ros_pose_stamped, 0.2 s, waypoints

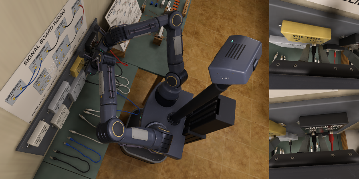R 578 -162 1114, 58 0 -81, -1 -100 0, 24. L 580 -35 1114, 59 -15 -80, -1 -98 17, 24. Base. Camera 286 410 1985, 0 -43 -91, -94 -31 15
right_pose: {position: {x: 0.5781, y: -0.1618, z: 1.1139}, orientation: {x: 0.952, y: -0.003, z: 0.307, w: 0.001}}
right_gripper: {position: 0.0240}
left_pose: {position: {x: 0.5799, y: -0.0349, z: 1.1139}, orientation: {x: 0.947, y: 0.021, z: 0.309, w: 0.084}}
left_gripper: {position: 0.0243}
base: {forward: 0.0000, left: 0.0000, turn_left: 0.000}

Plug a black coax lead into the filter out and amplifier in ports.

right_pose: {position: {x: 0.5771, y: -0.1618, z: 1.1149}, orientation: {x: 0.952, y: -0.003, z: 0.305, w: 0.001}}
right_gripper: {position: 0.0259}
left_pose: {position: {x: 0.5802, y: -0.0347, z: 1.1148}, orientation: {x: 0.947, y: 0.021, z: 0.309, w: 0.084}}
left_gripper: {position: 0.0269}
